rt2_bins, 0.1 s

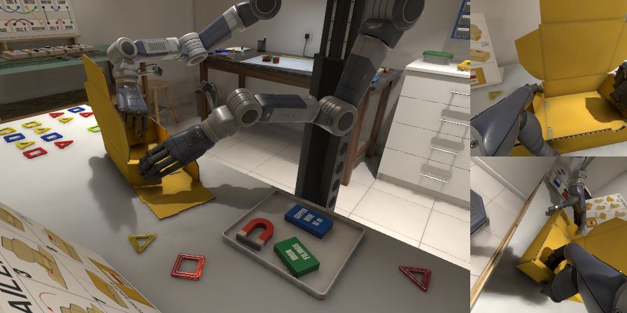R 572 -276 845, 15 -13 -98, 18 98 -10, 23, tips 15 27 124, 23 66 125, 6 64 125, -10 40 64, -22 39 58. L 598 -72 842, 7 -59 -81, -100 1 -9, 96, tips 15 30 112, 22 -123 113, 4 -125 113, -13 -125 110, -29 -119 90. Base. Camera 961 498 1209, -65 -60 -47, -69 72 3

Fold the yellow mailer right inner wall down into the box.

0 128 127 128 130 128 128 240 128 129 128 128 127 128 128 127 128 128 128 128 128 128 128 128 128 128 128 128 128 0 128 128 128 127 128 128 128 129 128 128 128 128 128 128 128 128 128 128
